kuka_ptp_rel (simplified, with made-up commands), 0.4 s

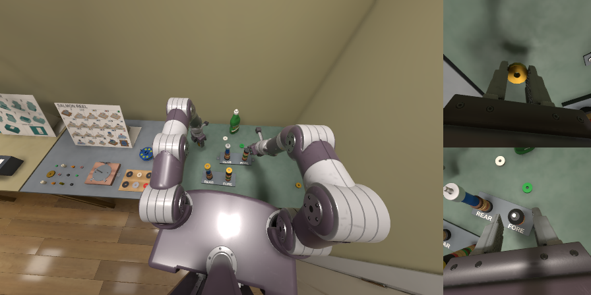R joints -8 9 79 70 120 18 35, 477 -68 181, 45 33 -83, 60 -80 1, 49. L joints 8 76 2 78 0 23 137, 520 258 60, 1 0 -100, -57 -82 -1, 31. Torso joints 874. Base. Camera 10 15 915, 51 9 -86, 18 -98 0

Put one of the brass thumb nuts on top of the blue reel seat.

R: PTP_REL {A1 11.80, A2 13.67, A3 -19.34, A4 11.84, A5 -29.12, A6 0.29, A7 4.67}
L: PTP_REL {A1 -7.05, A2 -14.36, A3 2.52, A4 14.06, A5 -0.10, A6 -2.23, A7 7.14}
L: GRIP(28.3)
